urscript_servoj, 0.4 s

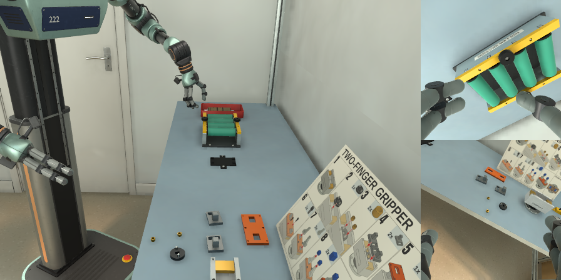R joints -50 67 117 32 1 74, 387 -327 1003, 71 42 -56, 68 -60 41, 126, tips 0 -75 146, 12 74 147, -12 74 147. L joints -34 59 124 27 -67 -61, 353 425 971, 32 18 -93, 8 97 22, 58, tips 0 38 137, 12 -38 139, -12 -38 139. Torso joints 884. Base. Camera 989 -798 1406, -39 83 -41, 90 44 3
servoj([-0.8703, 1.1761, 2.0412, 0.5586, 0.0129, 1.2993]) # right
rq_move(0) # right
set_thumb([0.000, -0.075, 0.146]) # right
set_index([0.012, 0.074, 0.147]) # right
set_middle([-0.012, 0.074, 0.147]) # right
servoj([-0.5914, 1.0257, 2.1631, 0.4627, -1.1655, -1.0657]) # left
rq_move(137) # left
set_thumb([0.000, 0.038, 0.137]) # left
set_index([0.012, -0.038, 0.139]) # left
set_middle([-0.012, -0.038, 0.139]) # left
set_torso([0.884])
set_base([0.000, 0.000, 0.0000])

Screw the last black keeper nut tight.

servoj([-0.8689, 1.1747, 2.0421, 0.5560, 0.0097, 1.3012]) # right
servoj([-0.6705, 0.8838, 2.3208, 0.1132, -1.1998, -0.8094]) # left
rq_move(135) # left
set_thumb([0.000, 0.039, 0.137]) # left
set_base([0.000, 0.000, -0.0001])
